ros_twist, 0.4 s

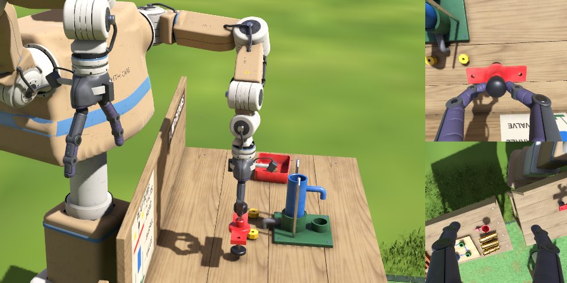R 343 -438 528, 3 0 -100, 0 100 0, 126, tips 0 -74 146, 0 74 147. L 381 139 159, 0 0 -100, 37 -93 0, 28, tips 0 23 145, 0 -22 146. Base. Camera 1000 -1351 1034, -39 83 -40, 90 44 3

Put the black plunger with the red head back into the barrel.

right_twist: {linear: {x: 0.000, y: 0.000, z: 0.000}, angular: {x: 0.00, y: 0.00, z: 0.00}}
right_gripper: {position: 0.126}
right_thumb: {thumb_x: 0.000, thumb_y: 0.000, thumb_z: 0.000}
right_index: {index_x: 0.000, index_y: 0.000, index_z: 0.000}
left_twist: {linear: {x: 0.000, y: 0.000, z: 0.214}, angular: {x: 0.00, y: 0.00, z: 0.00}}
left_gripper: {position: 0.014}
left_thumb: {thumb_x: 0.000, thumb_y: 0.000, thumb_z: 0.000}
left_index: {index_x: 0.000, index_y: 0.000, index_z: 0.000}
cmd_vel: {linear: {x: 0.000, y: 0.000}, angular: {z: 0.000}}
